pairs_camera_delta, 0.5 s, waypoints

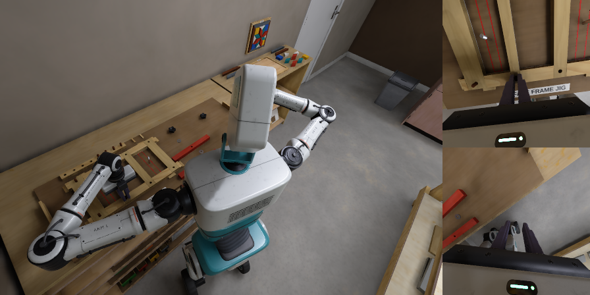R 157 -85 1186, -11 64 76, 99 5 10, 35. L -421 217 983, -11 64 76, 71 -48 51, 9. Base. Camera 984, 11 -64 -76

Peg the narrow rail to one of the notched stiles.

R: position x=+0 y=+0 z=+0 | L: position x=+0 y=-2 z=-1 grip=+10 | base forward=+0 left=+0 turn_left=+0.0
